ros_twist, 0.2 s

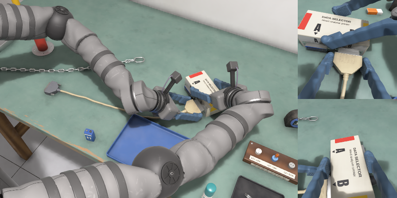R 726 -7 59, 9 79 -60, 99 -11 2, 74. L 650 -36 27, 76 -7 -64, -9 -100 0, 59. Camera 261 -442 797, 30 53 -80, 87 -49 0

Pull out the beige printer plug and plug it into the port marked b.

right_twist: {linear: {x: -0.007, y: 0.001, z: -0.001}, angular: {x: 0.00, y: 0.00, z: 0.00}}
right_gripper: {position: 0.055}
left_twist: {linear: {x: 0.020, y: 0.003, z: 0.003}, angular: {x: -0.01, y: 0.02, z: -0.11}}
left_gripper: {position: 0.040}
